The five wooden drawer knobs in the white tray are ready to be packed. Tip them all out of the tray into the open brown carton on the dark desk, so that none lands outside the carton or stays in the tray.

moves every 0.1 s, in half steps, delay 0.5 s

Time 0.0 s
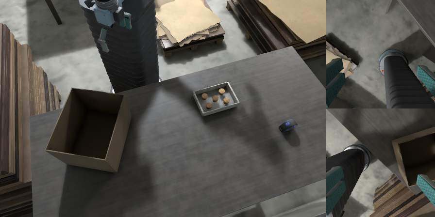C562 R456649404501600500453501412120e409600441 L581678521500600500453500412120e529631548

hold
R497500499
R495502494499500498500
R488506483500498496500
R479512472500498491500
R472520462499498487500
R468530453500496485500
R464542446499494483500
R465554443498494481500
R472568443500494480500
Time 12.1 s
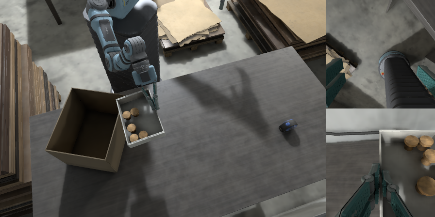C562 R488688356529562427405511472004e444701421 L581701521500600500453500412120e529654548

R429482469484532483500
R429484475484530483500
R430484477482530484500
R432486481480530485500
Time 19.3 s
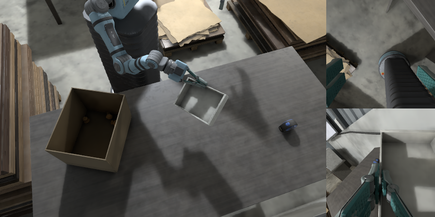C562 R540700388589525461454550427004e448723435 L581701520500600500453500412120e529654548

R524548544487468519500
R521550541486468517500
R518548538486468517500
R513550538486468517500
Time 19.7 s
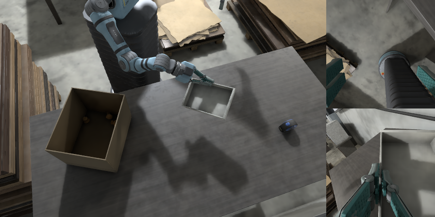C562 R549710397591537481466539415004e454721437 L581701520500600500453500412120e529654548

R510550535483470516500
R509550533482470513500
R505550531482468513500
R504552527482468513500
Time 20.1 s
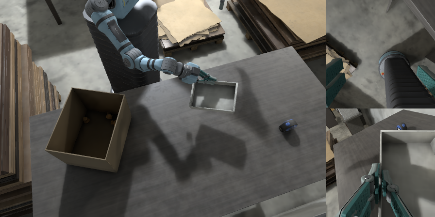C562 R555722408587550500485526405004e460718440 L581701520500600500453500412120e529654548

R501552522481470511500
R499560518482474508500
R498566514485480507500
R497566508491490504500
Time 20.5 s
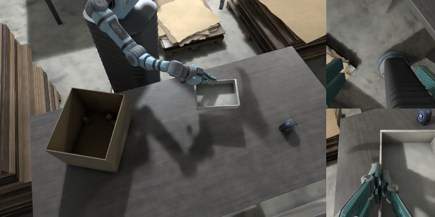C562 R557732414580558511503515401004e465715442 L581701520500600500453500412120e529654548

R497556503
R498540501498500501500
R500524500
R497514499
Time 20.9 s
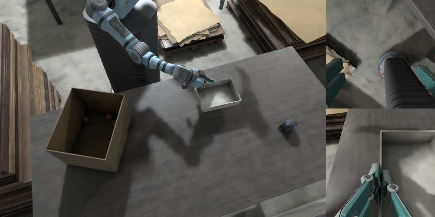C562 R558746420571567521526502403004e469712443 L581701520500600500453500412120e529654548

hold
hold
R500506500
R500506500501500502513
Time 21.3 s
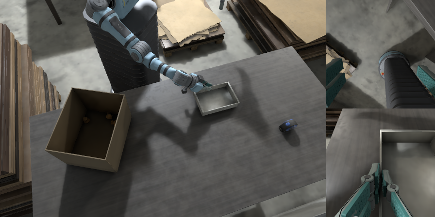C562 R558756420570568521529500404004e470711444 L581701520500600500453500412120e529654548

hold
hold
hold
hold
R495490498
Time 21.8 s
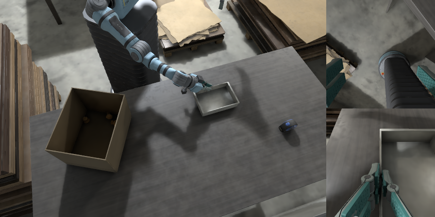C562 R558757420571568521529500404004e470711444 L581701521500600500453500412120e529654548

R488482497
R480470494
R473460493
R464446488
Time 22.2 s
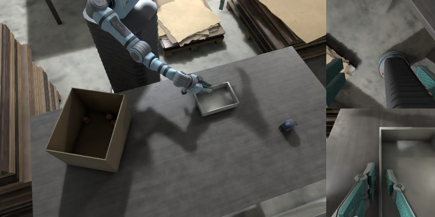C562 R558758420570568521529500404019e470711444 L581701520500600500453500412120e529654548

R457436487500500500540
R449426486500500500540
R447422485503498501540
R452430487503498501540
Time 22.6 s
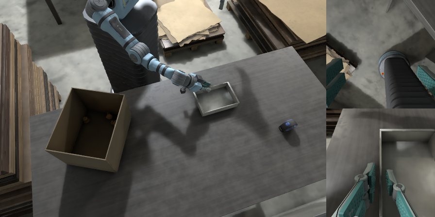C562 R556755420570568521529500404019e467714444 L581701521500600500453500412120e529654548

R462442489502498499540
R480468494500498500540
R493488499501498502535 L500500500
R500498500
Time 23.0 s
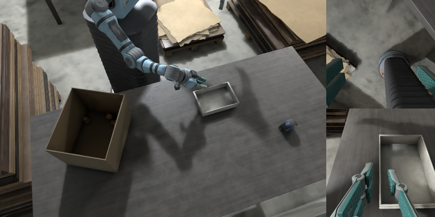C562 R548743417570568520528499404026e460719440 L581701521500600500453500412120e529654548

hold
hold
hold
hold
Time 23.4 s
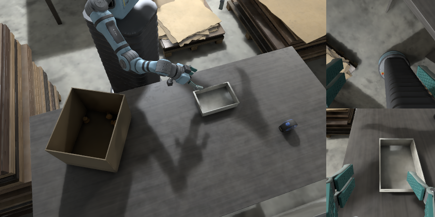C562 R539729415570568520529499404103e456717436 L581701521500600500453500412120e529654548

hold
hold
hold
hold
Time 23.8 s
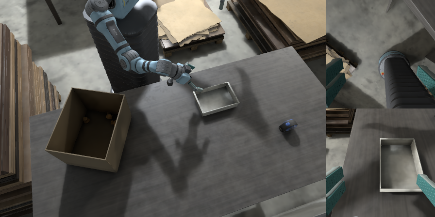C562 R539729415570569521529500404120e456717435 L581701521500600500453500412120e529654548

hold
hold
hold
hold
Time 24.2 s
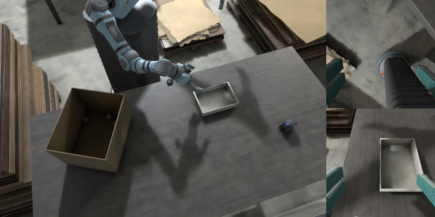C562 R539729415570569521529500404120e456717435 L581701520500600500453500412120e529654548

hold
hold
hold
hold
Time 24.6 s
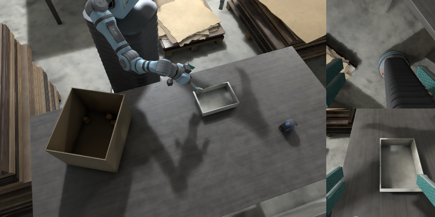C562 R539729415570569521529500404120e456717435 L581701520500600500453500412120e529654548

done
